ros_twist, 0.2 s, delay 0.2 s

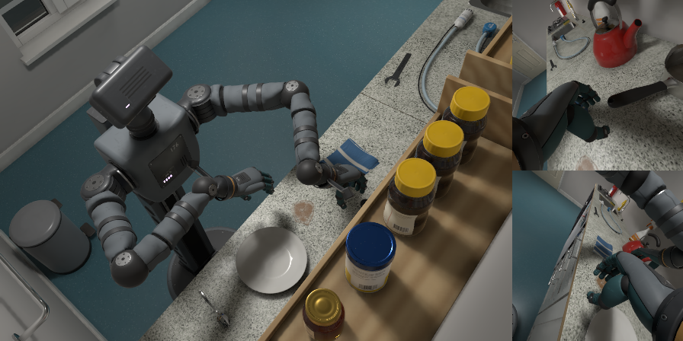R 305 109 1039, 4 16 -99, 22 96 17, 36, tips 15 21 124, 21 72 125, 4 72 125, -12 73 121, -28 75 109. L 533 256 1025, 19 -2 -98, -12 -99 0, 55, tips 15 -12 124, 21 -82 125, 4 -82 125, -13 -82 122, -28 -84 109. Camera 866 -317 2136, -45 36 -82, 76 64 -14

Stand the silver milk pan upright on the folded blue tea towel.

right_twist: {linear: {x: 0.000, y: 0.000, z: 0.000}, angular: {x: 0.00, y: 0.00, z: 0.00}}
right_gripper: {position: 0.036}
right_thumb: {thumb_x: 0.000, thumb_y: 0.000, thumb_z: 0.000}
right_index: {index_x: 0.000, index_y: 0.000, index_z: 0.000}
right_middle: {middle_x: 0.000, middle_y: 0.000, middle_z: 0.000}
right_ring: {ring_x: 0.000, ring_y: 0.000, ring_z: 0.000}
right_little: {little_x: 0.000, little_y: 0.000, little_z: 0.000}
left_twist: {linear: {x: 0.073, y: 0.003, z: -0.028}, angular: {x: -0.01, y: -0.04, z: 0.00}}
left_gripper: {position: 0.054}
left_thumb: {thumb_x: 0.000, thumb_y: 0.000, thumb_z: 0.000}
left_index: {index_x: 0.000, index_y: 0.000, index_z: 0.000}
left_middle: {middle_x: 0.000, middle_y: 0.000, middle_z: 0.000}
left_ring: {ring_x: 0.000, ring_y: 0.000, ring_z: 0.000}
left_little: {little_x: 0.000, little_y: 0.000, little_z: 0.000}
